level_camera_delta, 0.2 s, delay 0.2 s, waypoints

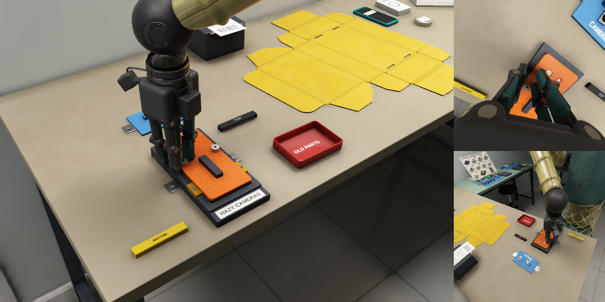R -82 489 581, 0 100 0, 59 0 81, 21. Base. Camera 536, 1 64 77, 100 -1 0

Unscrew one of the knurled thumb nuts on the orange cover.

R512500507501598499500 B500500500
